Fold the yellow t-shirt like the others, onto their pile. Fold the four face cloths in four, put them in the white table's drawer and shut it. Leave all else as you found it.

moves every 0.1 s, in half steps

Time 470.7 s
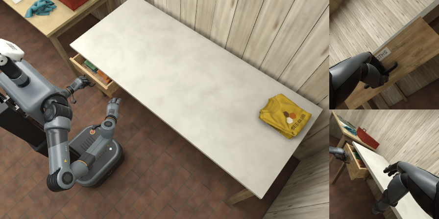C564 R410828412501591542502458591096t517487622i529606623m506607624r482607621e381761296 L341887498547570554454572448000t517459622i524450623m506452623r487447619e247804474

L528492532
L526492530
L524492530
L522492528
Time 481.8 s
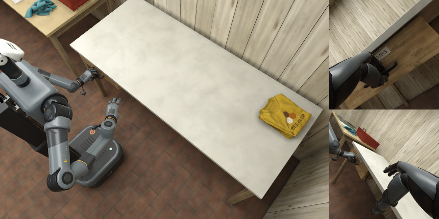C564 R410828412501591542502458591096t517487622i529606623m506607624r482607621e381761296 L355887515547570554454572447000t516458622i524449623m506452623r487447619e257807479

Li499510495
hold
hold
Li499511495
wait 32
Lt502486495i500506498m500500499r500499501
Lt501498499i500498500m500494500r500496501
Lt500506501i501493501m500491501r500495501
Lt501507502
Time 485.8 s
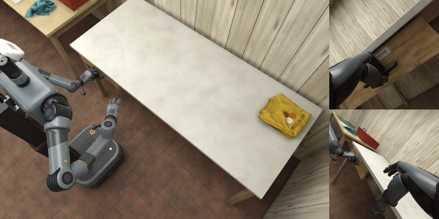C564 R410828412500591542502458591096t517487622i529606623m506607624r482607621e381761296 L355887515547570554454572447000t516459622i524446624m506447623r487444620e257807479

Lt501507502m500495501
L499500498t500507501i500496500m500496500r500497500
Lt500504500i500497500m500496500r500497500
L499500498t500501499
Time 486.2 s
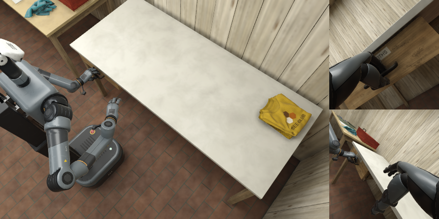C564 R410828412500591542502458591096t517487622i529606623m506607624r482607621e381761296 L355887515547570554454572447010t517468624i525441624m506441624r486440621e257807479

hold
Lt500502500i500497500m500497500r500497500
L499498498
L497496497t500504500i500496500m500497500r500496500
L497496497t500504500i500496500m500497500r500496500
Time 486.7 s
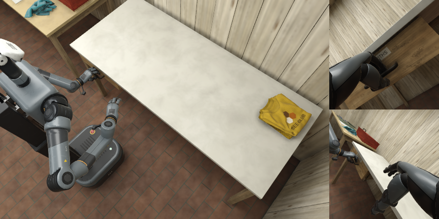C564 R410828412500591542502458591096t517487622i529606623m506607624r482607621e381761296 L355886515547570554454572447015t517469624i525437624m506437624r486437621e256807479

L496496495m500497500
L496494495t500504500i500496500m500496500r500496500
L496492495
L495492494t500505500i500496500m500496500r500496500
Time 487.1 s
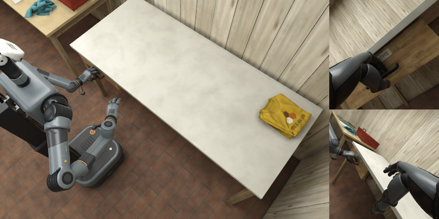C564 R410828412500591542502458591096t517487622i529606623m506607624r482607621e381761296 L354885514547570554454572447024t517474623i525432624m506432624r486432621e255806479

L493492492t500503500
L491488489t500504500i500497500m500497500r500497500
L489484488i500497500m500497500r500498500
L488482486
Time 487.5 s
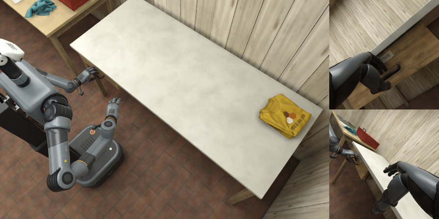C564 R410828412500591542502458591096t517487622i529606623m506607624r482607621e381761296 L352882512547570554454572447032t517478623i526429624m506429624r485429621e252804478

L487480485t500502500i500498500m500498500r500498500
L484478482
L483474480t500504500i500497500m500497500r500496500
L482472479i500497500m500497500
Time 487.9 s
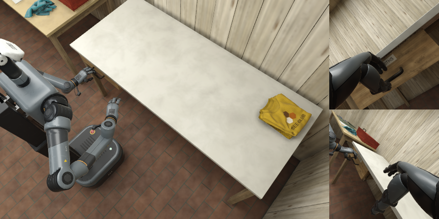C564 R410828412500591542502458591096t517487622i529606623m506607624r482607621e381761296 L349878508547570554454571447036t517480623i526427624m506427624r485426621e248801478

L480470477t500503500i500497500m500497500r500497500
L477470477t500504500i500496500m500496500r500496500
L476470479r500497500
L474468480t500506500i500495500m500495500r500495500e478472506
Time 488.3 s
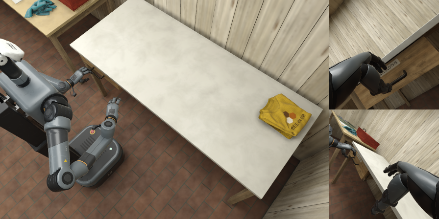C564 R410828412500591542502458591096t517487622i529606623m506607624r482607621e381761296 L344871503547570554454571447045t517484623i526422624m506422624r485422621e242796477

L473466478t500503500i500498500m500498500r500498500
L470466478t500506500i501494500m500494500r499494500
L467466478t500502500i500498500m500498500r500498500
L466466479t500506500i501493500m500493500r499494500
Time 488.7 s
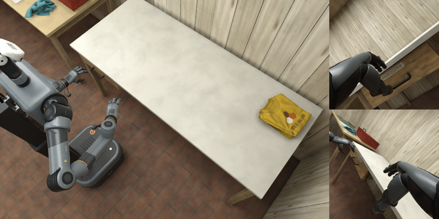C564 R410828412500591542502458591096t517487622i529606623m506607624r482607621e381761296 L339865499547570554454571447054t517489623i527418625m506418624r484418621e236789478

L466466479t500502500i500498500m500498500r500498500
L466466482t500507500i501493500m500493500r499493500
L466466482t500502500i500499500m500498500r500498500
L466468482t500507500i501494500m500493500r499493500
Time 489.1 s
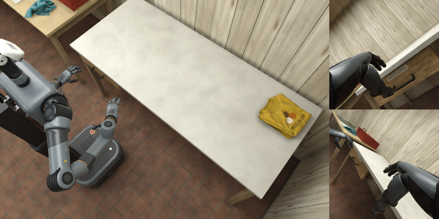C564 R410828412500591542502458591096t517487622i529606623m506607624r482607621e381761296 L331857495547570554454571447064t516494623i527412625m506412625r484412621e232780478

L464470483t500502500i500498500m500498500r500498500
L466470485t500507500i501493500m500493500r499493500
L468470488t500502500i500498500m500498500r500498500
L470474489t500507500i501493500m500493500r499493500
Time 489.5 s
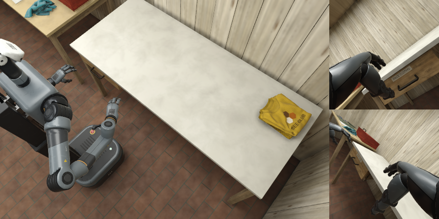C564 R410828412500591542502458591096t517487622i529606623m506607624r482607621e381761296 L323850491547570554454571447077t516500623i528407625m506406625r483406621e228771479

L470476489t501503500i500498500m500498500r500498500
L474480491t501508500i501493500m500493500r499493500
L478482493t500503500i500498500m500497500r500498500
L482486495t500507499i500496500m500493500r499493500
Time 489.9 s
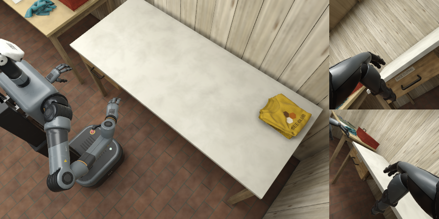C564 R410828412500591542502458591096t517487622i529606623m506607624r482607621e381761296 L317846489547570554454571447088t517506624i528401625m506401625r483401621e227764480

L488488495t500502500i500497500m500497500r500497500e488486484
L490492495t500506499i501493499m500493500r499494500e477490464
L492494497r500496500e476494457
Lt500503499e485496473
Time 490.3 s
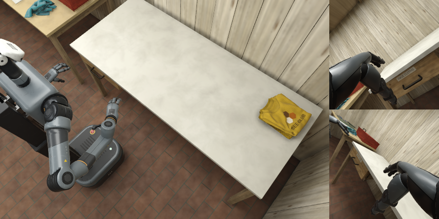C564 R410828412500591542502458591096t517487622i529606623m506607624r482607621e381761296 L314843488547570554454571447096t517512622i529396624m506394625r482394621e223761474

L498500501m500499500
hold
hold
hold
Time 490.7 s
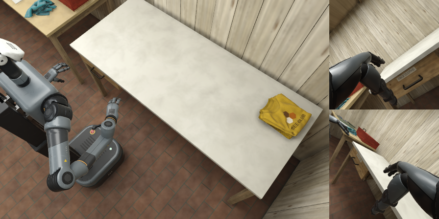C564 R410828412500591542502458591096t517487622i529606623m506607624r482607621e381761296 L314843489547570554454572447096t517513622i529396624m506393625r482393621e223761473

hold
hold
hold
hold
